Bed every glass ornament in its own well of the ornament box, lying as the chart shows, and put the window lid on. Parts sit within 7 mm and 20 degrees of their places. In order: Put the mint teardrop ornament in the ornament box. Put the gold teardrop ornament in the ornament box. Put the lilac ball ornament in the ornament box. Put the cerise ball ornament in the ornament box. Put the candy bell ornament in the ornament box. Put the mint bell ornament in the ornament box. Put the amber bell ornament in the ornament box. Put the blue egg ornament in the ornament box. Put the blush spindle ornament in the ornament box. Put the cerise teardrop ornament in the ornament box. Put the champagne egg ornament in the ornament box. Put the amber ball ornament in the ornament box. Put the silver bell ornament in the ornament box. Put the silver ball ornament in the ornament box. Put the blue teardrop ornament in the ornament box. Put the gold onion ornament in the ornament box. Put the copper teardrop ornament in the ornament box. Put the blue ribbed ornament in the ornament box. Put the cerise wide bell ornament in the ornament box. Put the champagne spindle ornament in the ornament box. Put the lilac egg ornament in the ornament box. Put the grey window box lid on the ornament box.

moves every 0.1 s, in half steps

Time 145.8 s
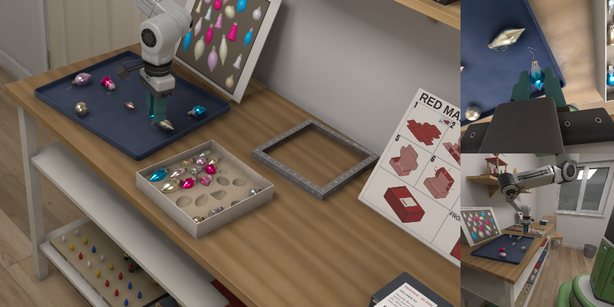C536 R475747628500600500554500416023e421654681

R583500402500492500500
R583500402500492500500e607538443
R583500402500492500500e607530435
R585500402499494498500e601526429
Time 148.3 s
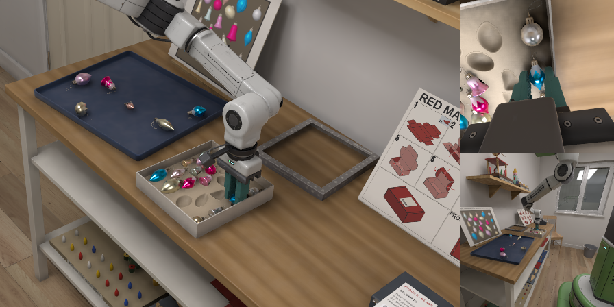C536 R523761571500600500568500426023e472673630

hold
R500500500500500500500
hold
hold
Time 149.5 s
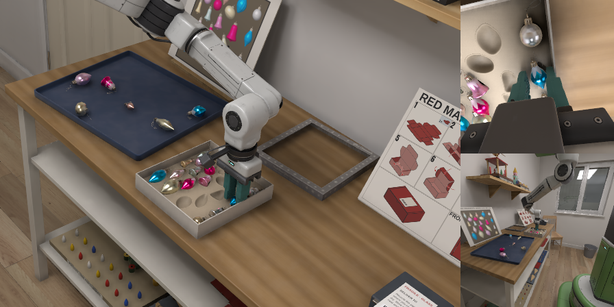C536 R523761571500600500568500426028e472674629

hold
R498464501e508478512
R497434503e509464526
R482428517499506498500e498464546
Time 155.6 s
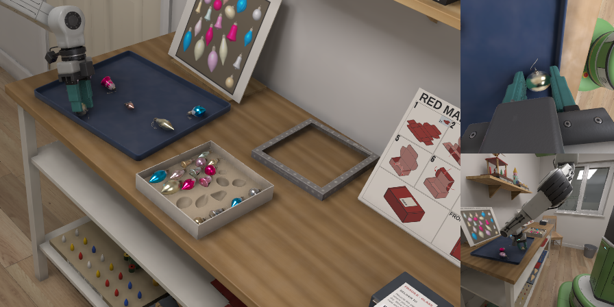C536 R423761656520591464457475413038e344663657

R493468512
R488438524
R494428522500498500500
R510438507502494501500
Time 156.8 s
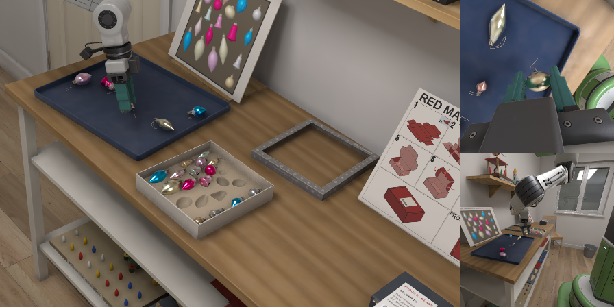C536 R457745636519597482490484402038e370667671

R606500427509472510500
R604500426509474510500
R604500426507474510500
R604500426507474510500
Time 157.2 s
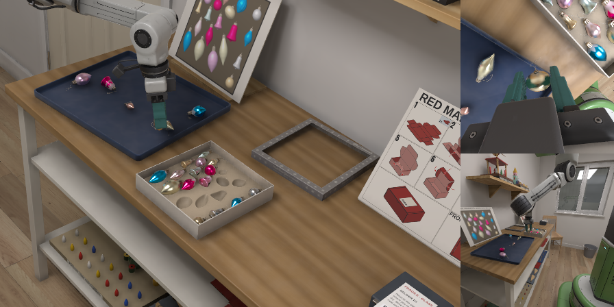C536 R479745620514599491510490401038e401681668

R604500426507474510500
R603500424505474511500e646528441
R603500424505474509500e640514436
R602500426505476509500e633502432
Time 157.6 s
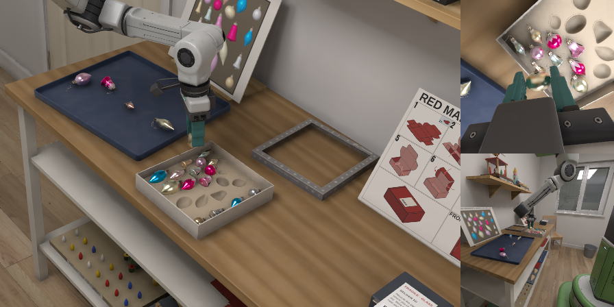C536 R501745604506600497529496404038e431688656

R592504435505480509500e614494433
R576508446502484508500e591490439
R551512465501488504500e557492459
R528512482
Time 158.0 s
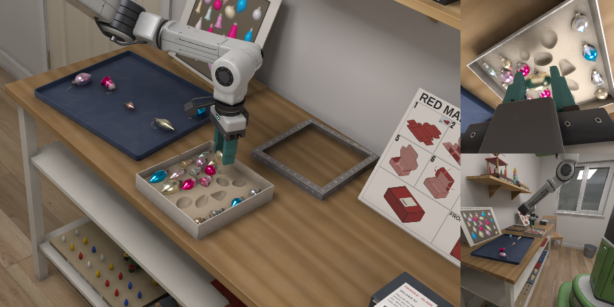C536 R516747592500600500541500409038e451687643

R513508494499498498500
hold
R502500501500500500500
hold
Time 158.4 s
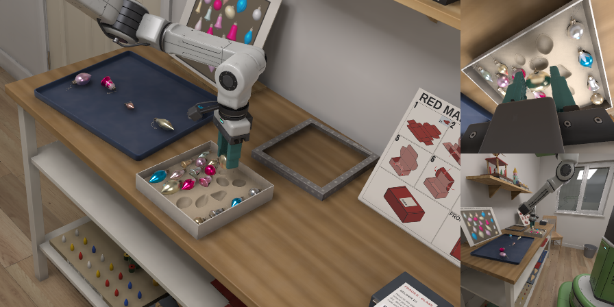C536 R518748591500600500542500409038e452687642

hold
hold
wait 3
R498516499500492500500
R497534497500486500500
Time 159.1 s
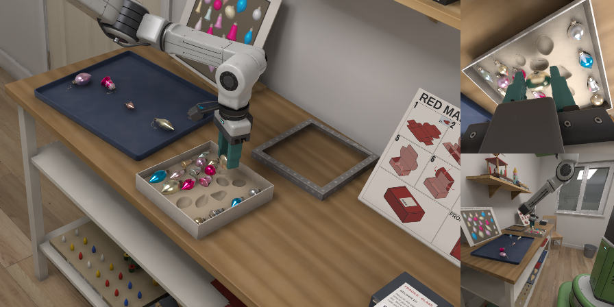C536 R518749592500600500544500410038e452687641

R499552496
R499558498
R500548500
R498530499500500500510
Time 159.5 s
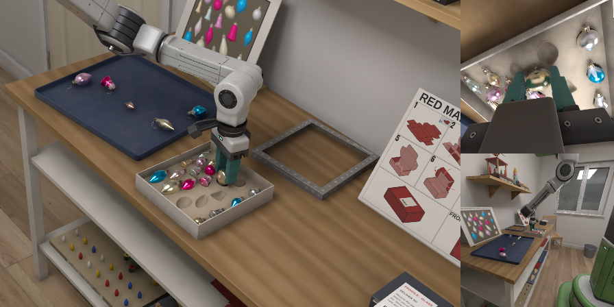C536 R518760591500600500548500412038e450691638

R500512500500500500504
R500504500
hold
hold
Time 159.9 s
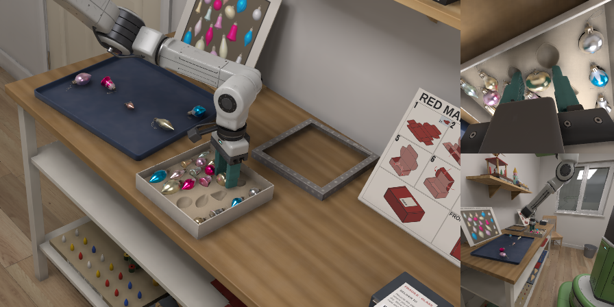C536 R518762591500600500547500412048e450692637

R500500500500500500497
hold
hold
R500498500500500500497
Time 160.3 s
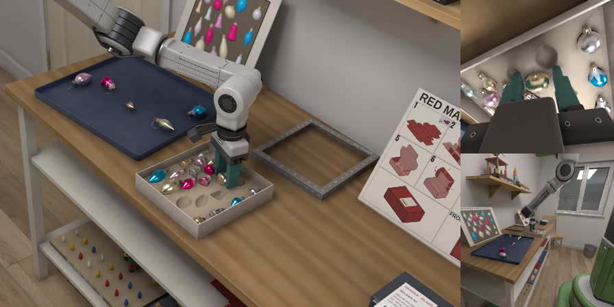C536 R518762591500600500547500412045e450692637

hold
hold
R500500500500500500496
hold
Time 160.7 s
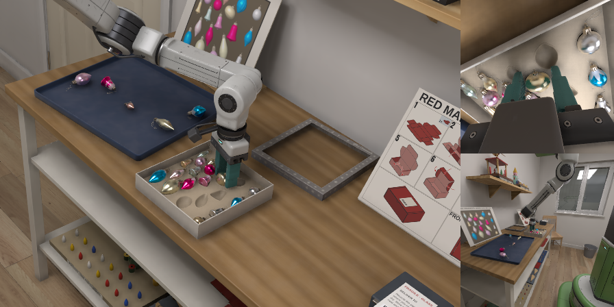C536 R518762591500600500547500412041e450692637

hold
hold
hold
R499460498
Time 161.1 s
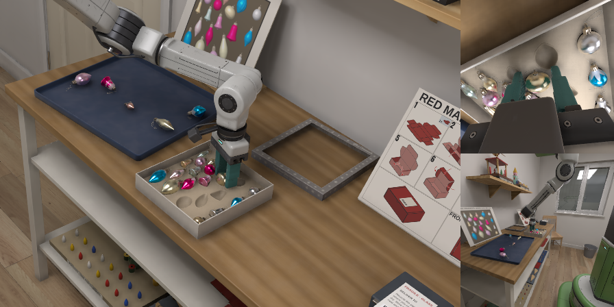C536 R518762591500600500547500412041e450692637

R496424501500498500500e505478526
R484420519500488500500e491482536
R467444538500474500497e465498537
R445466563500458500500e430516540
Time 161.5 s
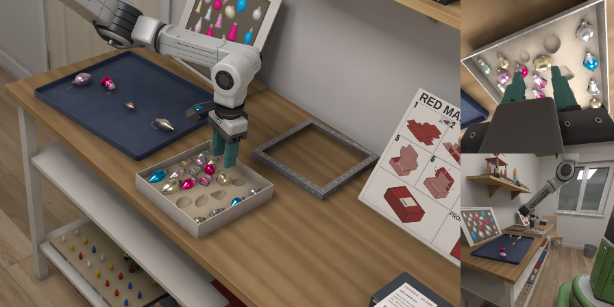C536 R515748595500600500555500417041e447689644

R427482582500444500500e403526539
R419494591500436500497e389532533
R418498593501434502500e384530522
R416502594501436502497e385526511
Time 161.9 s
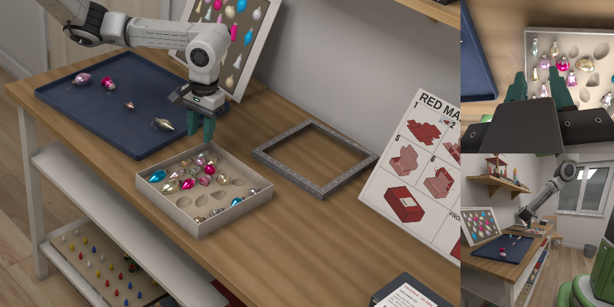C536 R499746613501600500585499448036e425695651

R416502594501436502500e385522505
R415502592501436502497e390518499
R416500594501436502500e394512492
R416500594500436500497e399508487
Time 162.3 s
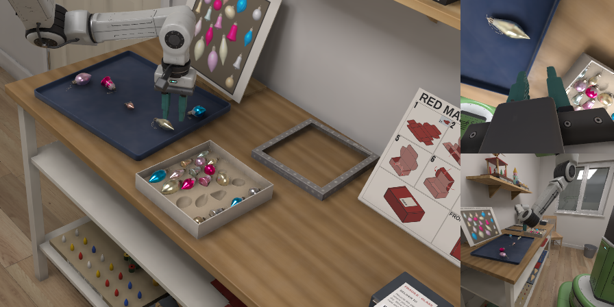C536 R482746633501600500600500492030e401699651

R416500594500434500500e405506481
R418500593501434502500e415504478
R418500595501436502500e425502475
R418506593501438502500e434502473
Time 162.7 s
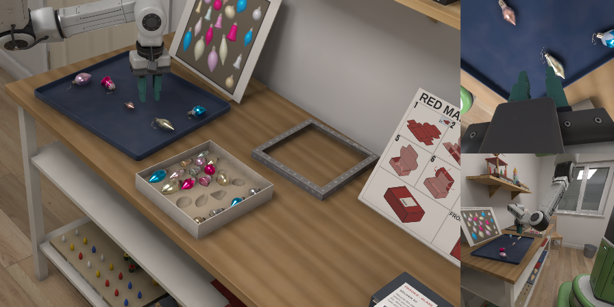C536 R465746653501600500592499538027e382700646

R421512588500440500500e444502470
R437528571500452500500
R456540550500466500500
R478540525501482502500
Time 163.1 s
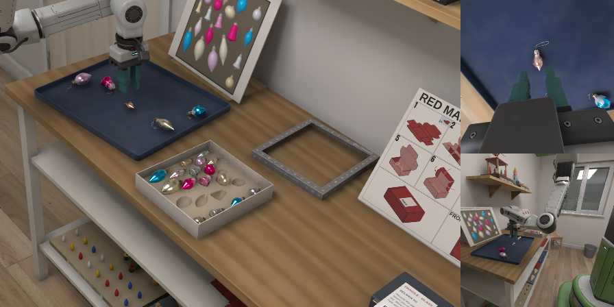C536 R451751668501600500573500568027e373701640

R492530508
R500516500
R500506500500500500500
R500500500
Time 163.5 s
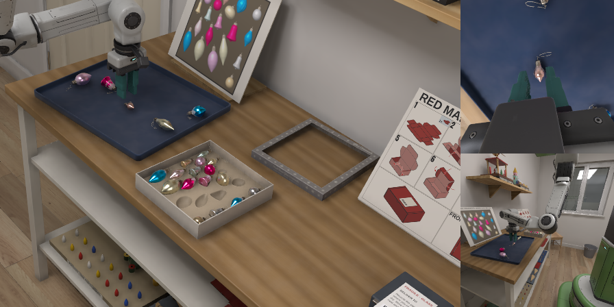C536 R450756669500600500571500570027e373702639

hold
hold
R505506496500506500500
R507514494500512500500
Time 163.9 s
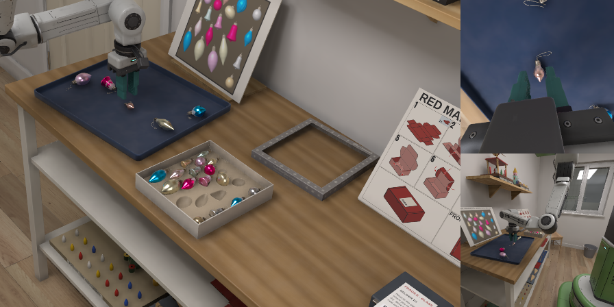C536 R451756669500600500573500568027e373702639

R505530495500510500500
R502540499500504500497
R500536500500500500496
R500524500
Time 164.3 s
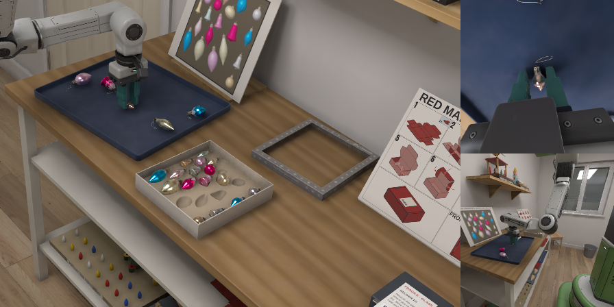C536 R451764669500600500575500566027e374703638

hold
R500502500500500500497
hold
R500500500500500500497
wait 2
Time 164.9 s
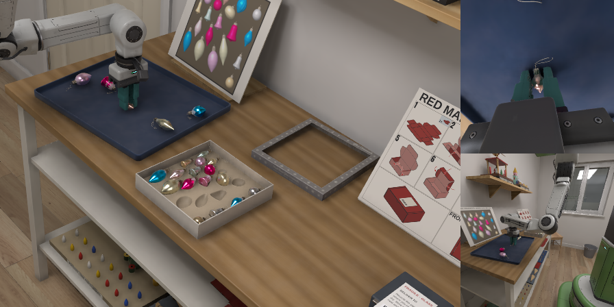C536 R451764669500600500575500566020e374703637

R500468500500500500496e493492512
R501438498500502500508e493486521
R511426489500508500500e500486523
R526434474500518500500e513488523
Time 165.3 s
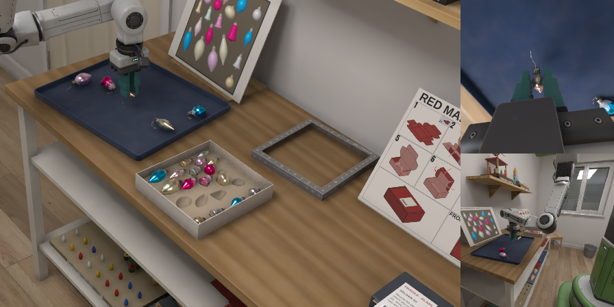C536 R453753667500600500577500563020e374701640

R550452449500534500500e531492531
R575472425500550500500e553496533
R587488411500560500500e569498533
R589496409500562500500e578498528
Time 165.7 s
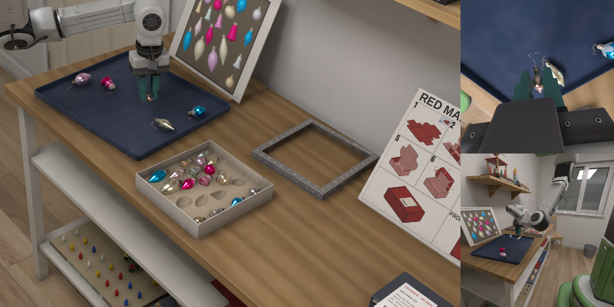C536 R468747651500600500595500531020e384700647

R589500409500562500500e587498523
R589500409499562498500e595496519
R589500411499562498500e599492514
R591500410499560498500e607486510
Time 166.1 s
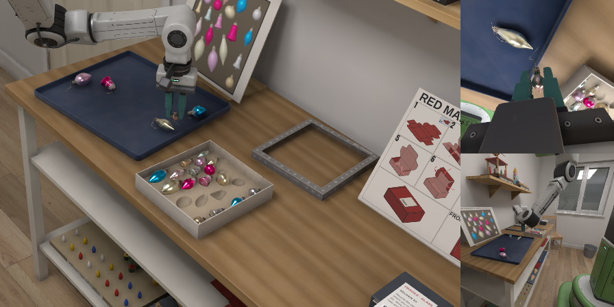C536 R487747632500600500599500486020e404699651

R591500408500560500500e613482504
R588500407500562500500e615478495
R589500409499562498500e615474487
R587500411498560499500e613472479
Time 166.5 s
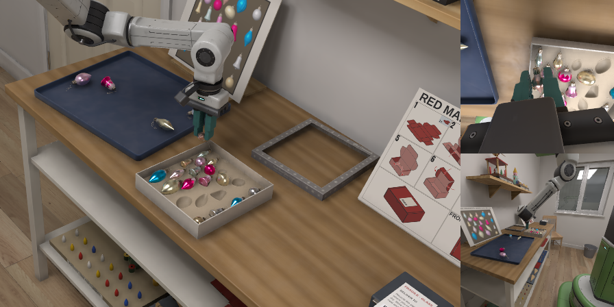C536 R506748613500600500583501445020e428694650

R579504424499552498500e599472475
R563508437499542498500e580476474
R541512460499528498500
R523514479499516498500
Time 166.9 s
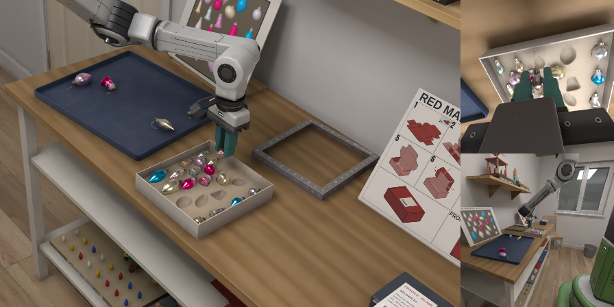C536 R517750601500600500565500424020e446689645

hold
R502504499
hold
hold
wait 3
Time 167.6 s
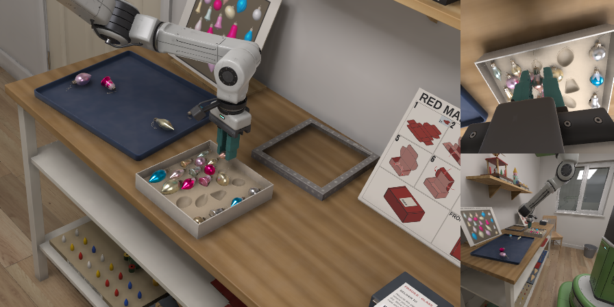C536 R518751601501600500564500423020e447689644

hold
R500510500
R499524502501498502500
R499538502
R499542502
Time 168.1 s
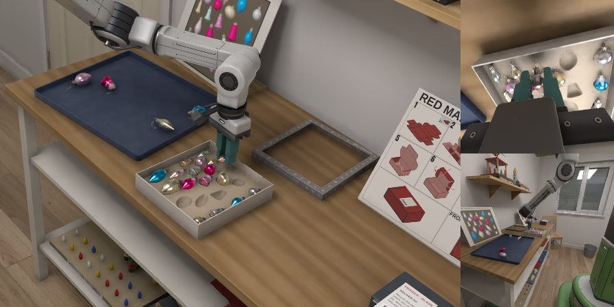C536 R518755601500600500565500424020e446690643

R500534500
R500522500499500498510
R499510498499500498504
R500504500500500500500
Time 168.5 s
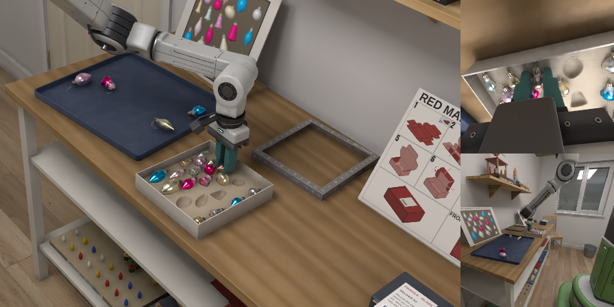C536 R517761601500600500565500424020e445692641

hold
hold
hold
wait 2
R500464500
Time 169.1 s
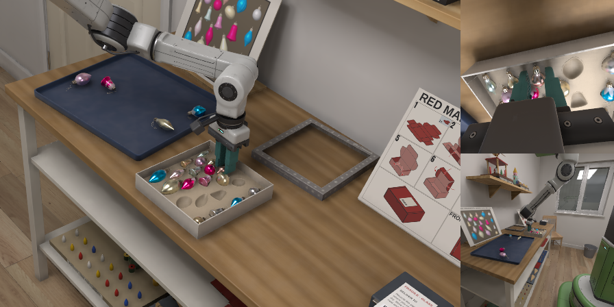C536 R518761601500600500565500424024e445692641

R499434502e504480524
R492430523500508500500
R482448548500516500515
R473466582500526500500
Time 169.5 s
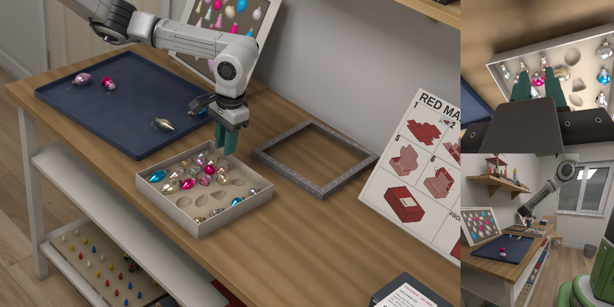C536 R516748606500600500561500420024e444688648

R465482607500536500500
R463494620501540502500e439472563
R461498621501540502500e440468560
R461500621500540500500e438468554
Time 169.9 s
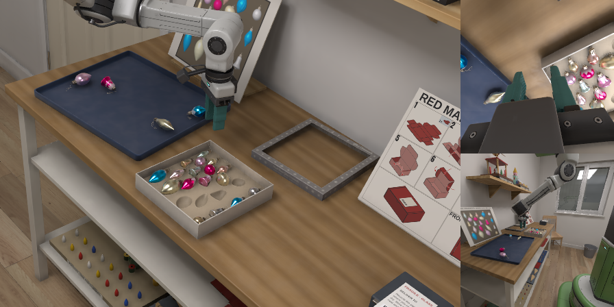C536 R509746630500600500537500407039e431683660

R461500621500540500500
R461504621500540500500
R461510615501538502500
R468526594501532502500
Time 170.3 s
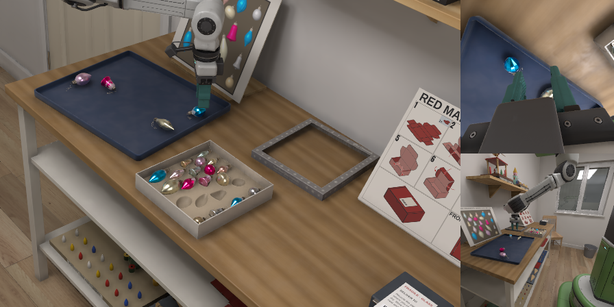C536 R500747655500600500509500400039e419678669

R479540568500524500500
R489540536
R495530512500504500500
R500516500e504500499
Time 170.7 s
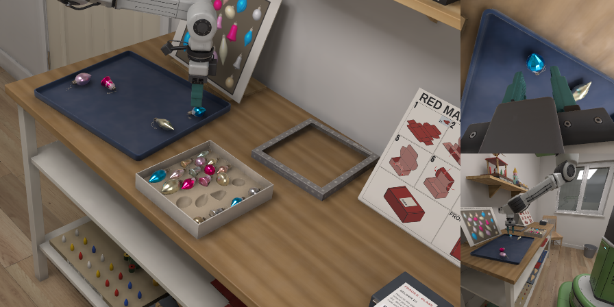C536 R498755664500600499498499400039e417678669

R500506500
R500500500
hold
hold
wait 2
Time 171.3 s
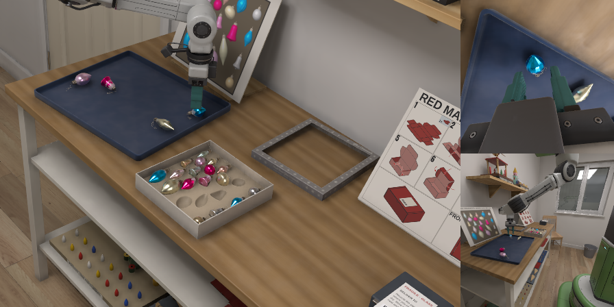C536 R498755664500600500498500400039e417678669

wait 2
R499508502
R499518504
R499528502
R500530500502500499497
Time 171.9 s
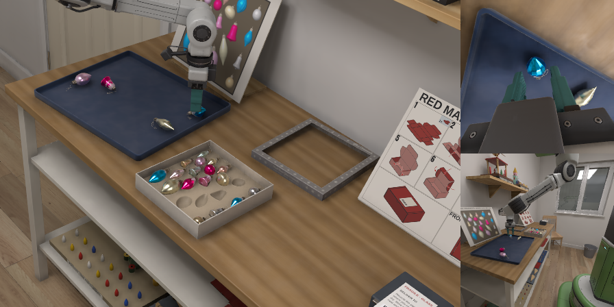C536 R497759665500600499498499400039e417679668

R500524500502500499496
R500516500
R498508501
hold
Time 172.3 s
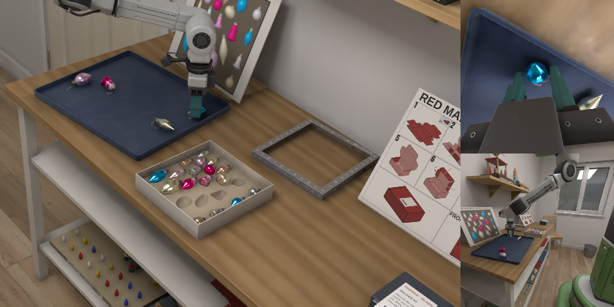C536 R497763665500600500498500400035e418681667

R500500500500500500497
hold
R500498500500500500497
R500498500
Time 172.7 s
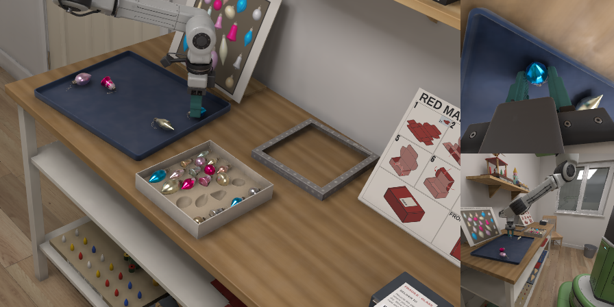C536 R497763665500600500498500400032e418681667

hold
R500500500500500500496
R500500500500500500508
hold
hold
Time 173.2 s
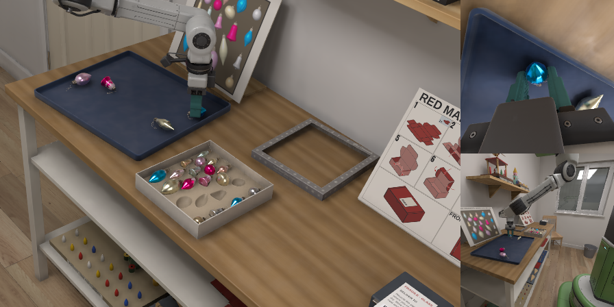C536 R497763665500600500498500400031e418681667

R499468498
R501436496500502500500
R505422488500514500500e499466525
R512430470498530501500e510464522
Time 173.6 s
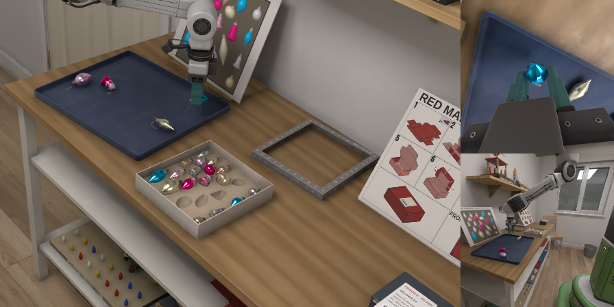C536 R498751663500600500491500400032e417677670

R522452446498554501500e528470513
R529474425500572500500e542478503
R533492416500582500500e553484496
R535498416500584500500e557486490
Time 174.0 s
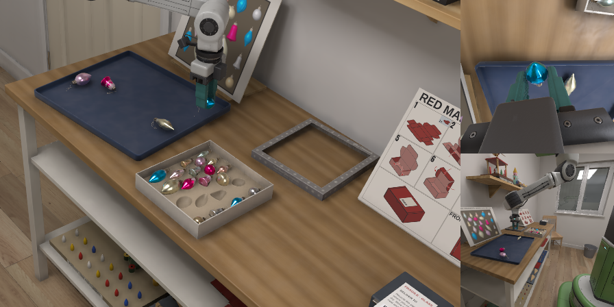C536 R504746648500600500442500418032e425672671

R535500416500584500500e561488487
R535498416500584500500e562486485
R532500414500584500500e565486480
R535498416500582500500e566484476
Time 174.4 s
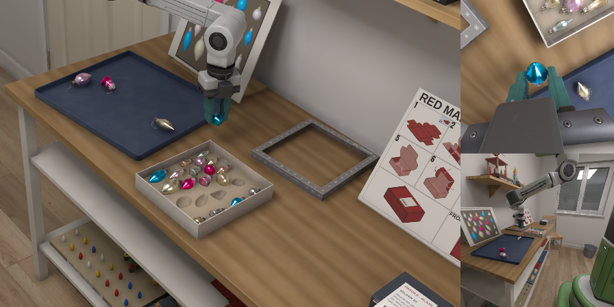C536 R511746630500600500406500467032e438669668

R535500416499582498500e567486471
R535500416499584498500
R532498414500584500500
R534498414500584500500
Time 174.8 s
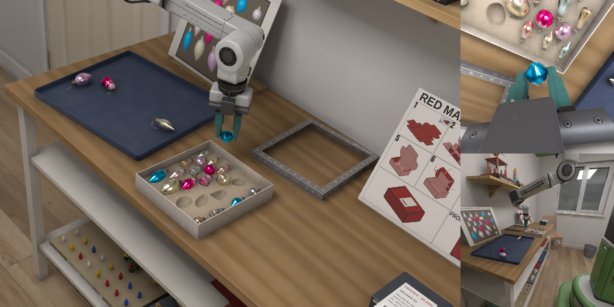C536 R518746612500600500404500527032e452666660

R535500416500584500500
R533500418500582500500
R530502427500574500500e555486452
R524506437498562501500e544490457
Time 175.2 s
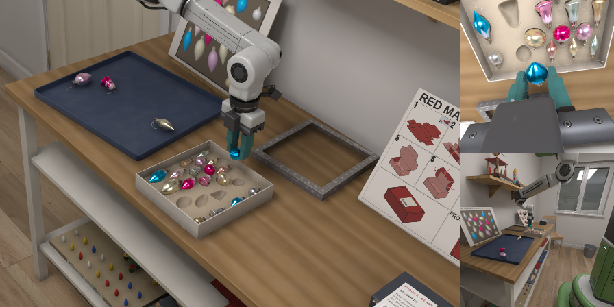C536 R525746596500600500433499574032e465664650

R517512458498542499500
R508516475499524498500
R502510491500510500500
hold
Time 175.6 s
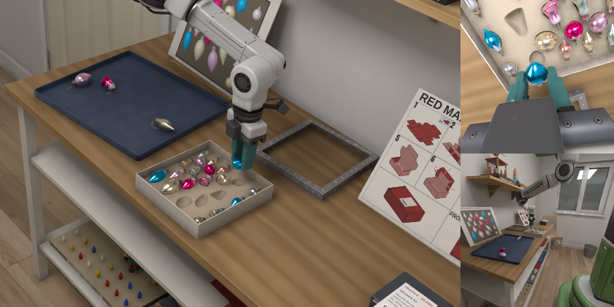C536 R527749591500600500446500584032e469664644

R500500500500500500500
R500500500
hold
hold
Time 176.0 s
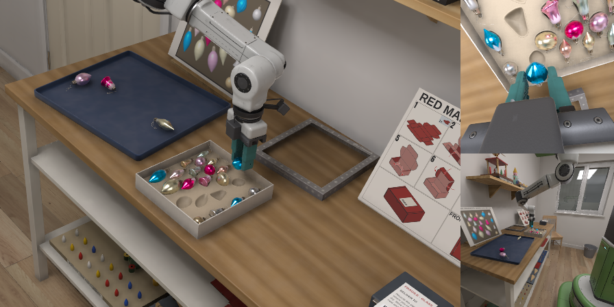C536 R527749591500600500446500584032e469664644

hold
hold
hold
hold
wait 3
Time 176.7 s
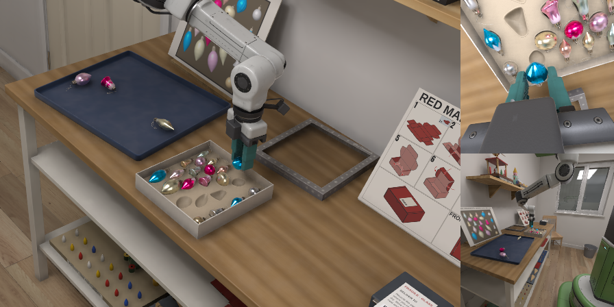C536 R527749591500600500446500584032e469664644

R500502500505500495500
R502508501509498487500
R504522501514498477500
R505534503517498472500
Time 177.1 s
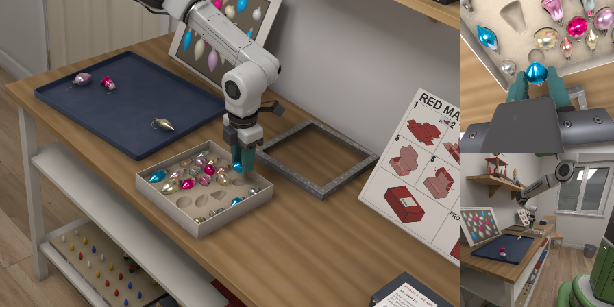C536 R527752591511599507445500583032e469664645

R502544499513500480500
R500546500
R500536500
R500522500500500500510
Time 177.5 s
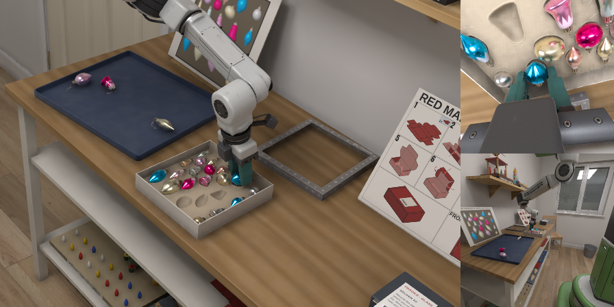C536 R527761591517598512445500583032e468668642

R500510500500500500504
hold
hold
hold
